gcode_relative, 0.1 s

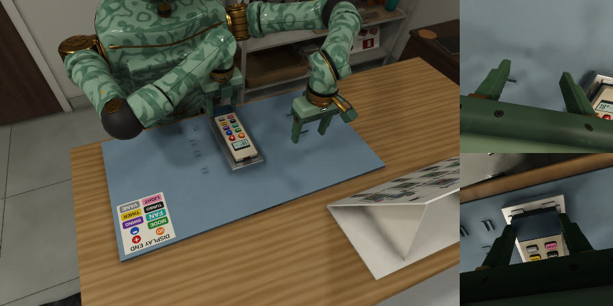R 382 79 860, 0 1 -100, 6 100 1, 61. L 597 232 894, 0 0 -100, -6 -100 0, 70. Base. Camera 989 -180 1468, -57 27 -78, 42 91 0

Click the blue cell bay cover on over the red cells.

T1 G91 G1 X0.2 Y-0.3 Z-1.2 A0.0 B0.0 C0.0 S51.2
